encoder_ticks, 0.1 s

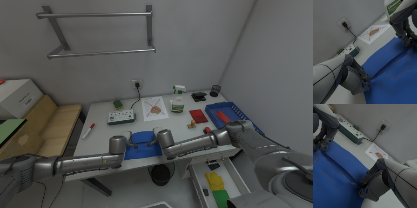R joints 42 40 -88 108 4 -70 96, 538 -102 747, 1 0 -100, 100 5 1, 7, tips 15 29 136, 25 51 135, 7 55 136, -11 52 132. L joints 44 39 -89 106 5 -66 93, 548 84 747, 1 0 -100, -99 15 -1, 1, tips 16 -35 135, 26 -52 135, 7 -53 136, -11 -52 132. Torso joints 772. Base. Head -11 43. Camera 134 -16 1476, 72 -15 -68, -20 -98 0
2526,2506,1044,3280,2091,1247,3145,7,15,29,136,25,51,135,7,55,136,-11,52,132,2549,2494,1034,3257,2107,1300,3102,1,16,-35,135,26,-52,135,7,-53,136,-11,-52,132,772,0,0,2048,1918,2536

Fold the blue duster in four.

2522,2504,1042,3273,2083,1252,3148,0,17,42,133,24,48,134,7,51,134,-11,52,132,2547,2492,1033,3251,2103,1303,3103,0,17,-47,131,24,-48,133,6,-48,134,-11,-52,132,772,0,0,2048,1917,2536
